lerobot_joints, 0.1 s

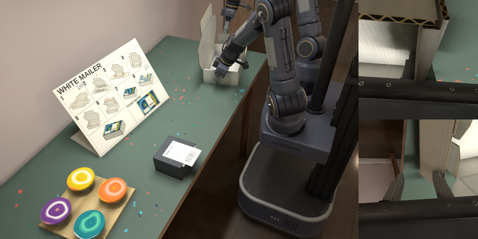R joints 19 23 10 85 -3 65 -24, 506 -279 90, 11 34 -93, -26 92 30, 51. L joints -55 31 -23 119 -46 32 83, 422 51 18, 43 9 -90, -21 98 0, 9. Torso joints 357. Base. Camera -63 1113 872, 41 -61 -68, -87 -48 -9
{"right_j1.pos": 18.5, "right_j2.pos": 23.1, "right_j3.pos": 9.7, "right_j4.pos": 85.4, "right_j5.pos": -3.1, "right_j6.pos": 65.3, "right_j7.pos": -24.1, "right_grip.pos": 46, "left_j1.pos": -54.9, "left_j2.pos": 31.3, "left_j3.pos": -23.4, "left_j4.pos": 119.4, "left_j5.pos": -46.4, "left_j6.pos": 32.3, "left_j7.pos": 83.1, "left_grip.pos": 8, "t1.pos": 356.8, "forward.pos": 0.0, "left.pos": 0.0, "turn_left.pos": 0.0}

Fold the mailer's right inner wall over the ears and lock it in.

{"right_j1.pos": 14.7, "right_j2.pos": 17.9, "right_j3.pos": 11.1, "right_j4.pos": 92.6, "right_j5.pos": -3.4, "right_j6.pos": 58.7, "right_j7.pos": -19.9, "right_grip.pos": 63, "left_j1.pos": -57.7, "left_j2.pos": 32.6, "left_j3.pos": -26.2, "left_j4.pos": 120.4, "left_j5.pos": -50.1, "left_j6.pos": 30.3, "left_j7.pos": 88.1, "left_grip.pos": 0, "t1.pos": 356.4, "forward.pos": 0.0, "left.pos": 0.0, "turn_left.pos": 0.0}
